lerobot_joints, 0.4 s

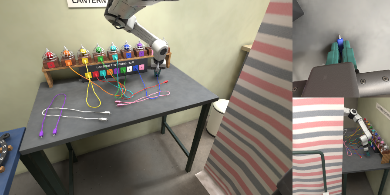R joints -7 76 120 70 -63 -45 -63, 844 -267 838, 35 -12 -93, -33 -94 0, 11. Torso joints 552. Base. Camera -33 187 1309, 76 -33 -56, -39 -92 1
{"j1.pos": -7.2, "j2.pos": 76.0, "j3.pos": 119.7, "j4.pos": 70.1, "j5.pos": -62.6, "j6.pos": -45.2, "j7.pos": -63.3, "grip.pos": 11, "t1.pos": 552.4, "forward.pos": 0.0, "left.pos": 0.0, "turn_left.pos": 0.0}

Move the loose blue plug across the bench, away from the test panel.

{"j1.pos": -8.3, "j2.pos": 78.5, "j3.pos": 118.7, "j4.pos": 74.1, "j5.pos": -63.0, "j6.pos": -47.0, "j7.pos": -63.1, "grip.pos": 0, "t1.pos": 552.5, "forward.pos": 0.1, "left.pos": 0.0, "turn_left.pos": 0.0}
